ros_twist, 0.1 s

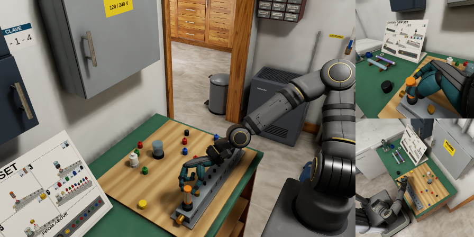R 401 174 950, -14 69 -71, 98 17 -3, 9, tips 13 24 104, 13 55 105, 6 38 53. Base. Camera 113 639 1579, 47 -68 -57, -83 -55 -2

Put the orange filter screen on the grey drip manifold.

twist: {linear: {x: 0.000, y: 0.000, z: 0.000}, angular: {x: 0.00, y: 0.00, z: 0.00}}
gripper: {position: 0.000}
thumb: {thumb_x: 0.000, thumb_y: 0.000, thumb_z: 0.000}
index: {index_x: 0.000, index_y: 0.000, index_z: 0.000}
middle: {middle_x: 0.000, middle_y: 0.000, middle_z: 0.000}
cmd_vel: {linear: {x: 0.000, y: 0.000}, angular: {z: 0.00}}
